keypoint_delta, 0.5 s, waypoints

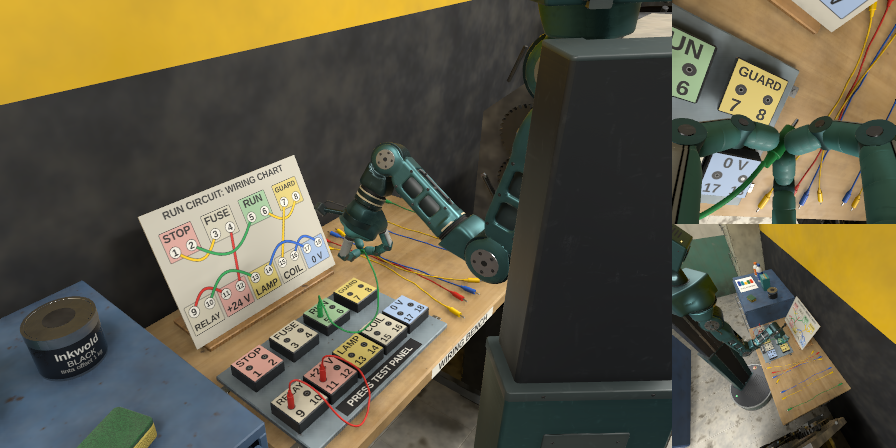R 30 614 977, -5 93 36, 70 -23 68, 8, tips 0 -14 136, 8 5 133, -12 7 136. Base. Camera 757, -2 48 87, 100 4 0

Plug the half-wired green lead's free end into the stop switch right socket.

R374483472506507471489514466t500503497i502500502m503495497 B500500500
